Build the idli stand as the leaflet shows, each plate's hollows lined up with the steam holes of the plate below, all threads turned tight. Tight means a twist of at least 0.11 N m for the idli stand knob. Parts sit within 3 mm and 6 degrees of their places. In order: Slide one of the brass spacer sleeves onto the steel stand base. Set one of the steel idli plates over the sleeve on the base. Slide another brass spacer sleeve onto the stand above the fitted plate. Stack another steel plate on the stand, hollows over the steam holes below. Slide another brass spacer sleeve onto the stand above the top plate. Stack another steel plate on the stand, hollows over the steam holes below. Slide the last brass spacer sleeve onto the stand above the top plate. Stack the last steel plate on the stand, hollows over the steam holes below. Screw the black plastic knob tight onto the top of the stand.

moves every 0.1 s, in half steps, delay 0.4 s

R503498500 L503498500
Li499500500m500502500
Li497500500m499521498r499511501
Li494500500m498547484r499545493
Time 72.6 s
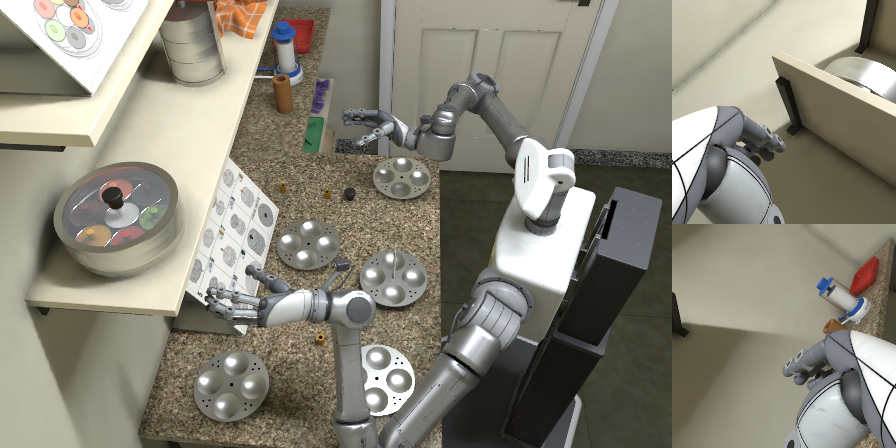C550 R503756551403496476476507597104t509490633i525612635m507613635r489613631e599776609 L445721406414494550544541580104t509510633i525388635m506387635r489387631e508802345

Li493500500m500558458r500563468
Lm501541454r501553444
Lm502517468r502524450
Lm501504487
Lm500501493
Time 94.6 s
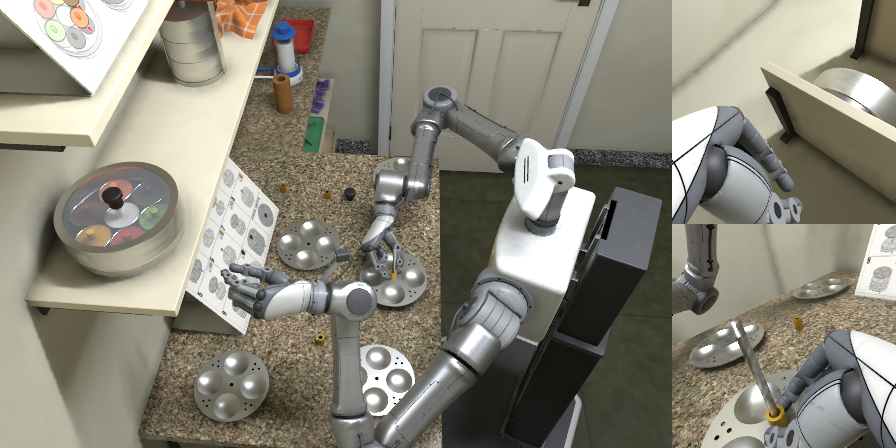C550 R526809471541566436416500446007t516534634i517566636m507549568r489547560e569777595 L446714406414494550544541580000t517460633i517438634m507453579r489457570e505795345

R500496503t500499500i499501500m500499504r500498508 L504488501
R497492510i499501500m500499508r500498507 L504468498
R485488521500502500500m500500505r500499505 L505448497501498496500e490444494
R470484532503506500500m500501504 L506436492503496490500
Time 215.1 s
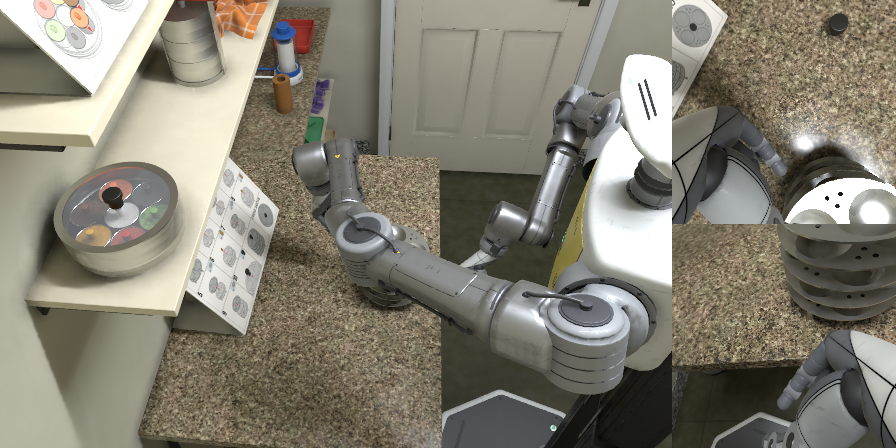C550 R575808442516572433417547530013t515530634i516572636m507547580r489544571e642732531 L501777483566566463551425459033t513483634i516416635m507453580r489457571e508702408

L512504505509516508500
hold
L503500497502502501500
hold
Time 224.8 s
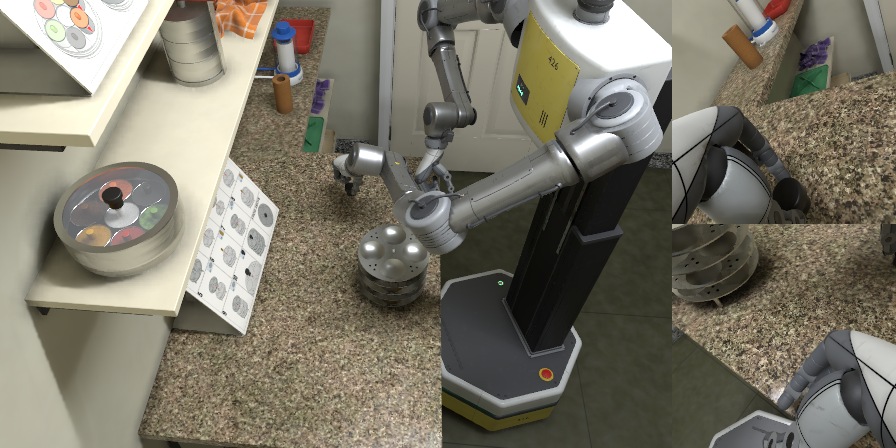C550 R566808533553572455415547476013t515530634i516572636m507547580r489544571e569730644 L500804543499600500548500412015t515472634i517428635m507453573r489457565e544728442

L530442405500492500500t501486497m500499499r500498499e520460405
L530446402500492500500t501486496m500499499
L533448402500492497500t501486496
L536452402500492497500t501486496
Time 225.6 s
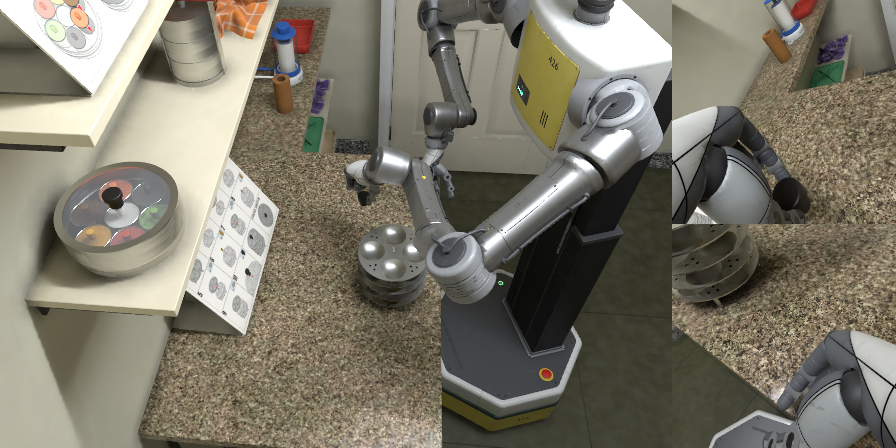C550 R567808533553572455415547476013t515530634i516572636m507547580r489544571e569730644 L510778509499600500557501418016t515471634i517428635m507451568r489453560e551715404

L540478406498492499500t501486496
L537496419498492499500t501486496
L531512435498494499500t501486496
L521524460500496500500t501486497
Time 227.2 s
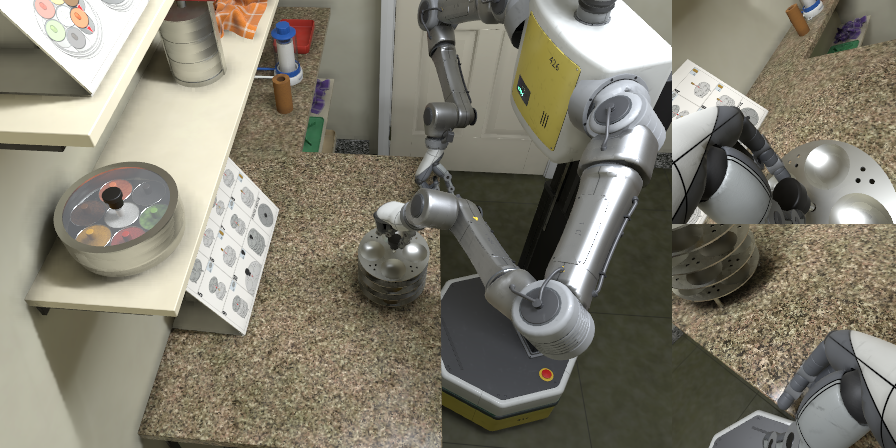C550 R567808533553572455415547476013t515530634i516572636m507547580r489544571e569730644 L526772469500600499568499427016t515472634i517428635m507451567r489453560e580704372

Lt501486497
L502502501t501486497
L502508504502500501500t501486497
L502512504t501486496
L502514501t501486496
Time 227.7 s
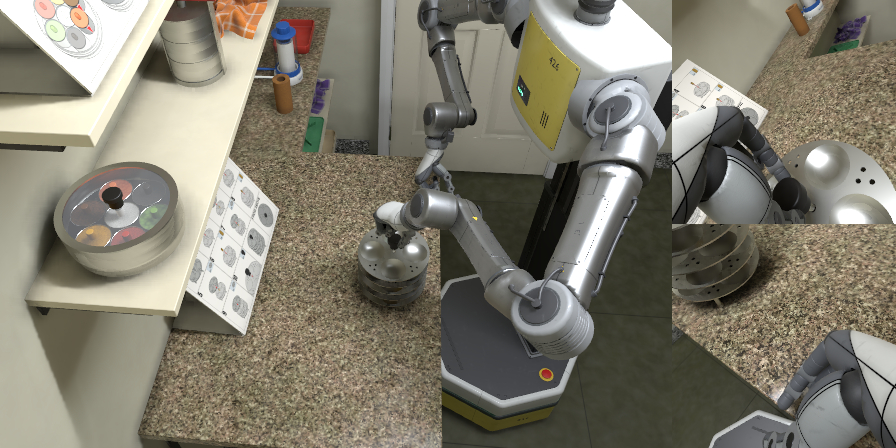C550 R567808533553572455415547476013t515530634i516572636m507547580r489544571e569730644 L526772469500600499568499427016t515471634i517428635m507451567r489453560e580704372

L502514501t501486496
L503518500t501486497
L503516500t501486497
Lt501486497
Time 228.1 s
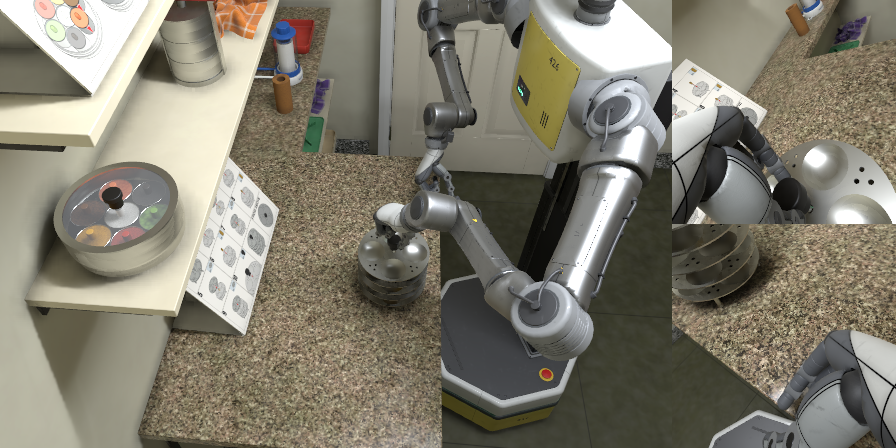C550 R567808533553572455415547476013t515530634i516572636m507547580r489544571e569730644 L526774470500600500568500427016t515471634i517428635m507451567r489453560e580706373

Lt501486497
Lt501486497
Lt501486497
L503504500500506500500t502478494i503520494m500500501
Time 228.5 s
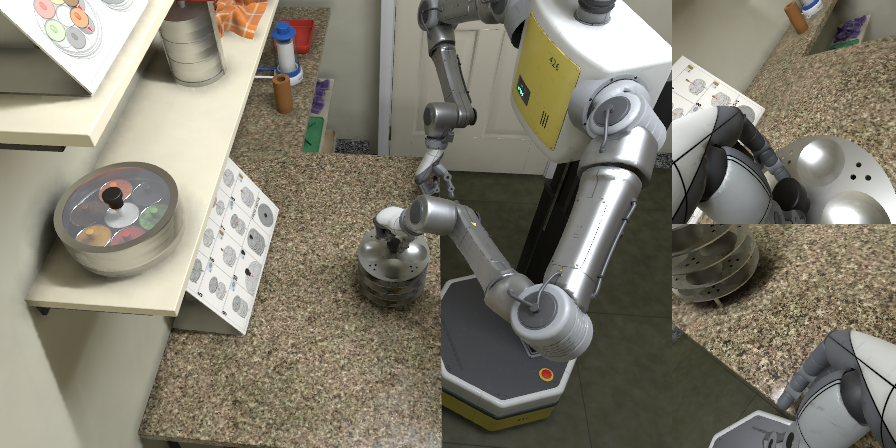C550 R567808533553572455415547476013t515530634i516572636m507547580r489544571e569730644 L526777470499600500568500427016t515472634i517428635m507451567r489453560e581708374

L503504500500518500500t502475492i503523492
L503504500500532500500t502474492i503524492
L503504500498546499500t502474492
L503504500500560497500t502475492e433396514
L504504501500572497500t502475492m500500499
L503504500501572498500t502475492
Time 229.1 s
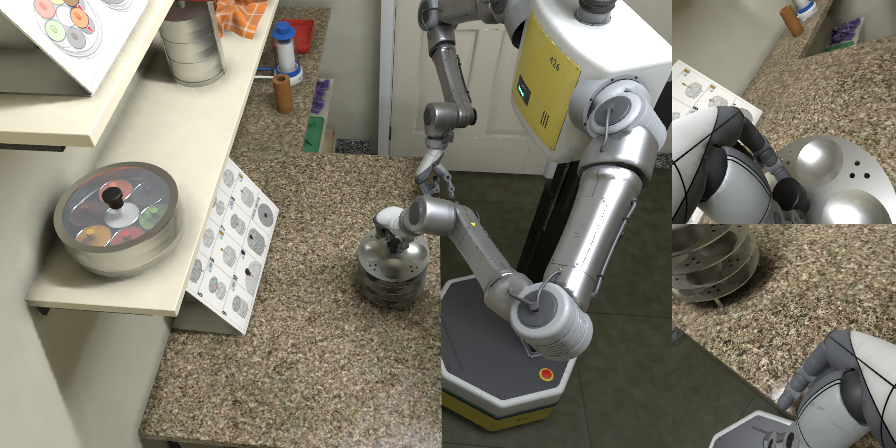C550 R567808533553572455415547476013t515530634i516572636m507547580r489544571e569730644 L526777470499600500564500423016t515472634i517429635m507451568r489453560e580707373

L501504496500560500500t502475492e403368578
L500504494497550500500t502475492e439430556
L501502498497550500500t502475493e474508525
L503504497498564499500t501475493
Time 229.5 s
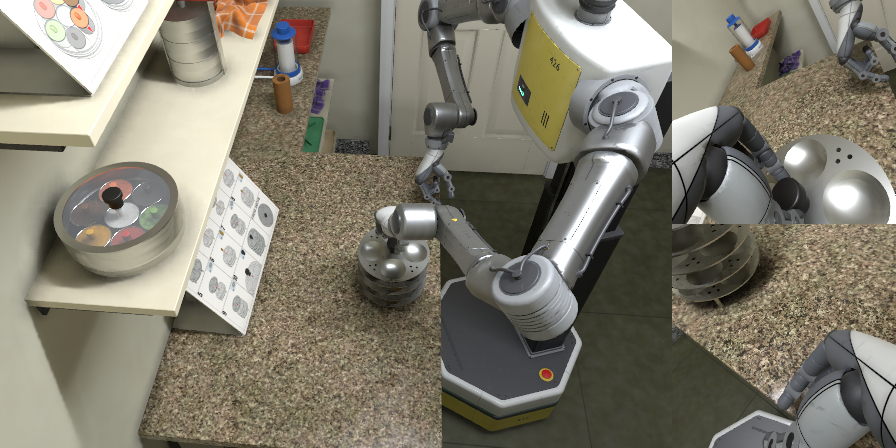C550 R567808532553572455415547476013t515530634i516572636m507547580r489544571e569730644 L526777470500600500528500404015t515471634i516429635m507451568r489453560e568687376

L501504496500580497500t502475492
L503502497500592497500t501475492
L501504498498596499500t501476492e454538558
L501504498498596499500t501476492
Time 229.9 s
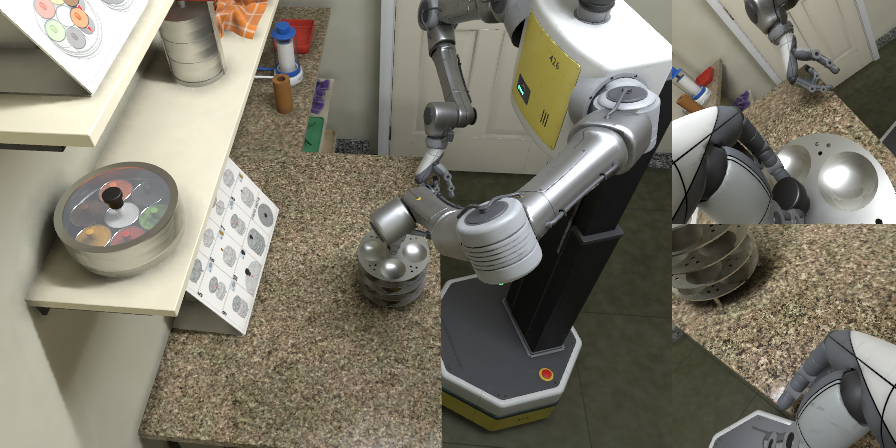C550 R567808533553572455415547476013t515530634i516572636m507547580r489544571e569729644 L526777470499600499489499401015t515471634i516429635m507451567r489453560e555672386

L501502498498594499500t501476492e448516574
L501502498498588499500t501476492
L501502498497578500500t501476492i504525491
L501502498497564500500t501476492e470500551
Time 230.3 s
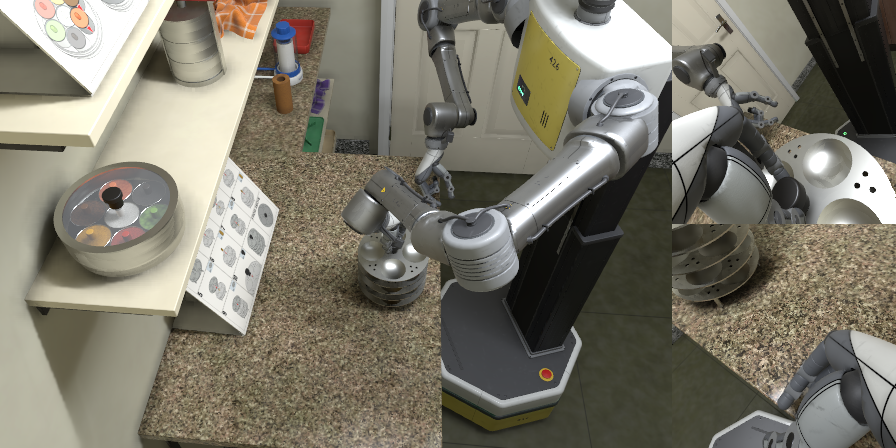C550 R566808533553572455415547476013t515530634i516572636m507547580r489544571e569730644 L526777469499600501434500425015t515470634i516428635m507451567r489453560e550681392

L501502498499550502500t501476492
L501502498499530502500t501476492
L503502497500514500500t501476492
Lt501476492
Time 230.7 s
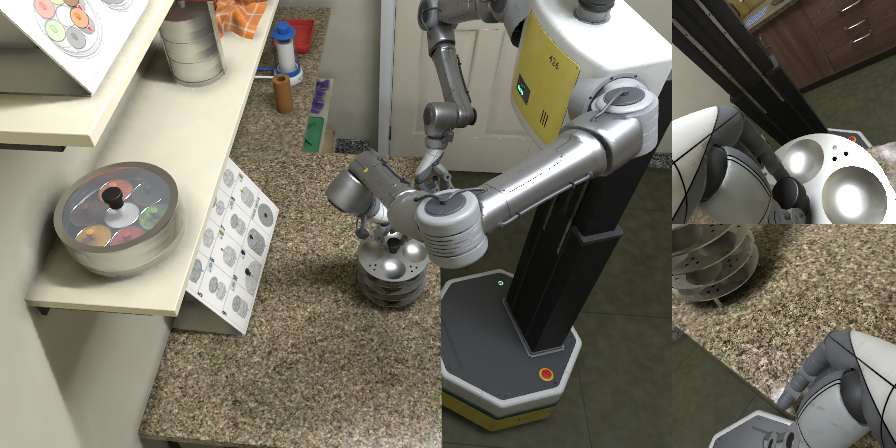C550 R567808533553572455415547476013t515530634i516572636m507547580r489544571e569729644 L526777469500600501403500477015t515470634i516428635m507451567r489453560e542683405

Lt500476492
L501498498t500476492
Lt500476492
Lt500476492
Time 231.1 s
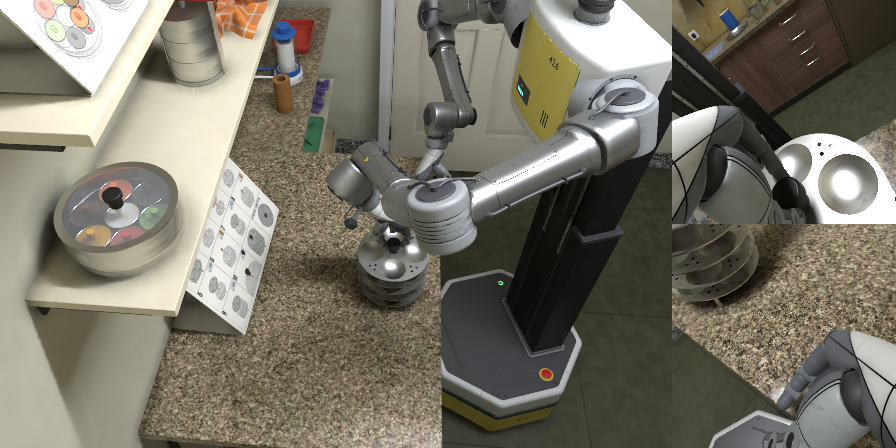C550 R567808533553572455415547476013t515530634i516572636m507547580r489544571e569730644 L526777469500600500400500500015t515470634i516428635m507451567r489453560e539683410

Lt500476492
Lt500476492
Lt500476492
Lt500476492
Lt500476492
Lt500476492
Lt500485496i503516496
Lt500498500i501503500
Lt500501500i500499500
hold
Lt500501500
Li500500499
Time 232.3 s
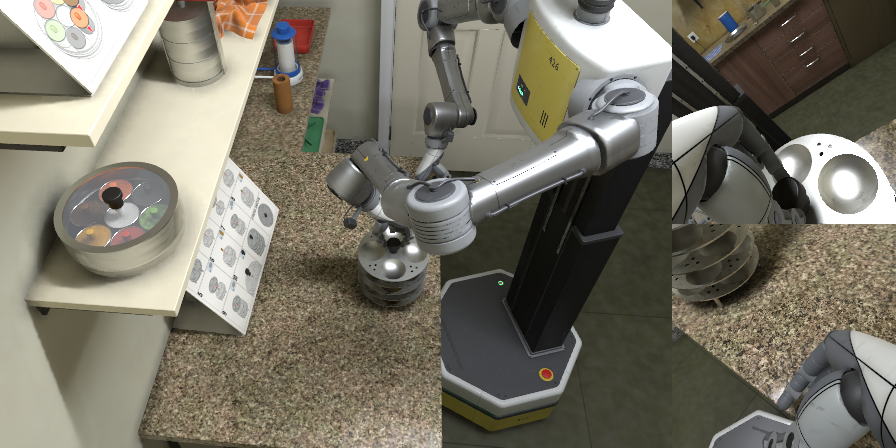C550 R567808533553572455415547476013t515530634i516572636m507547580r489544571e569730644 L526777469500600500400500501015t515471634i516427635m507451567r489453560e539683410

Lt499504500i500497500
Li500496500
hold
Li500499500m500501505r500502504
L504498498500494500500t500501500m500501506r500503507
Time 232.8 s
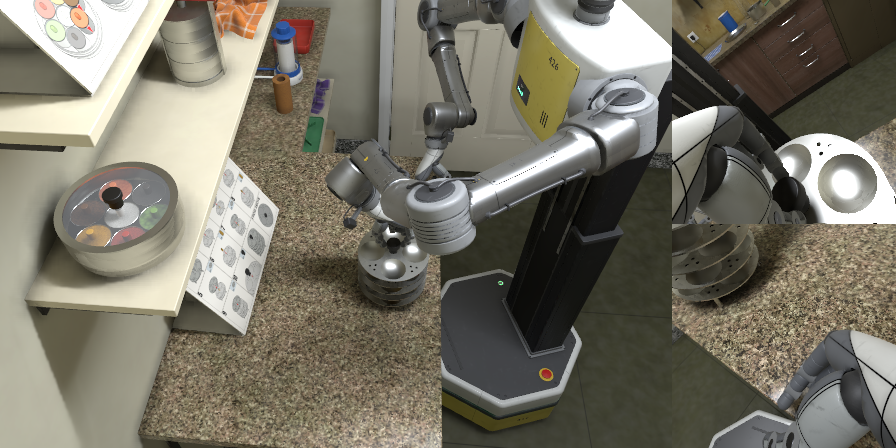C550 R566808533553572455415547476013t515530634i516572636m507547580r489544571e569730644 L525777469500600500400500501018t515473634i516425635m507451567r489453560e539683410

L504496501500482500500m500500506r500503507
L504494501500460500500m500500507r500501506
L504496501500428500500m500500506r500500504e527498452
L503498497500402500500m500500502r500500503
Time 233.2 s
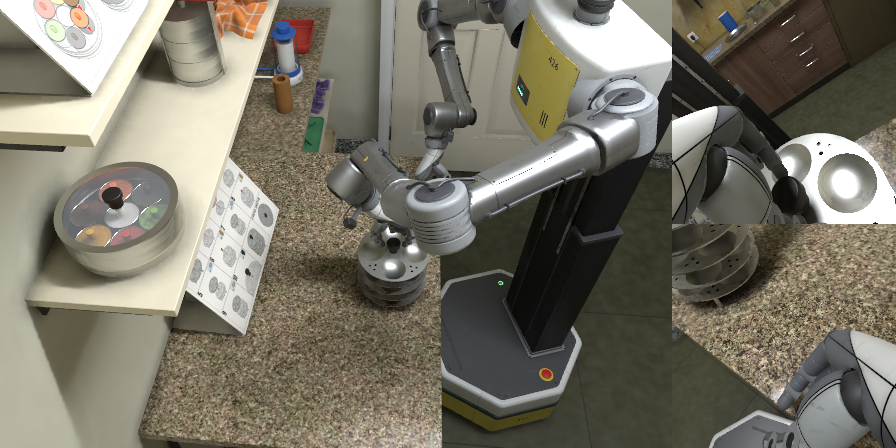C550 R566808533553572455415547476013t515530634i516572636m507547580r489544571e569730644 L525777469500600500400500501024t514476634i516421635m507452568r489454561e539683410

L503498497502392501500m500500502e550494425
L503498497502390501500
L503498497502388501500e554474433
L503498497502396501500m500500502
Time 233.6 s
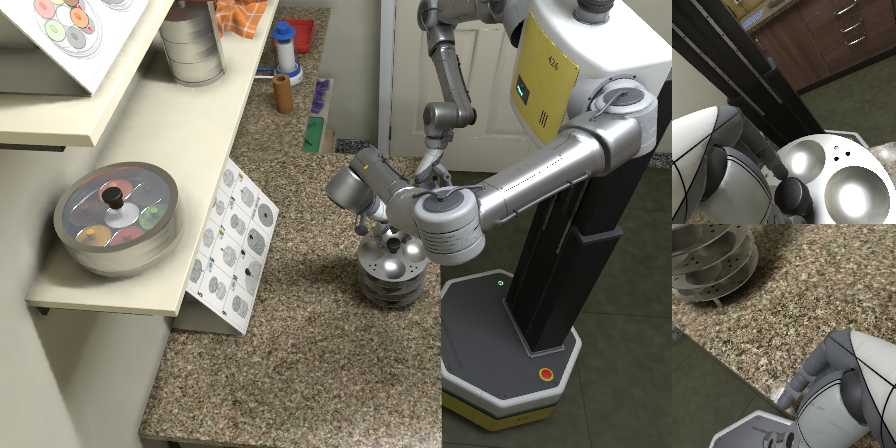C550 R566808533553572455415547476013t515530634i516572636m507547580r489544571e569730644 L526777470500600500404500473024t514477634i516421635m507453577r489456570e542683405

L501498498503416503500e527458468
L503498500503434503500
L502498501502442501500e526494472
Re494498500 L506496505503442500500e561566447
